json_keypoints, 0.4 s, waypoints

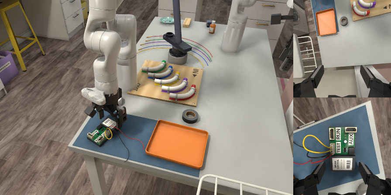R 252 -503 42, 1 -4 -100, -92 -38 0, 79. L 542 -54 299, -6 -25 -97, -53 83 -18, 85. Camera 836 -709 670, -64 40 -65, 53 85 0
{"right": {"points": [250.8, -498.1, 162.3, 298.2, -484.1, 42.2, 206.4, -522.0, 42.6]}, "left": {"points": [549.4, -24.4, 414.5, 514.1, -10.7, 289.0, 570.4, -97.8, 308.0]}}

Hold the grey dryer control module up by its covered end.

{"right": {"points": [249.8, -498.7, 141.4, 297.5, -483.8, 21.5, 206.3, -522.9, 21.4]}, "left": {"points": [549.5, -24.4, 414.7, 514.2, -10.7, 289.2, 570.5, -97.8, 308.2]}}
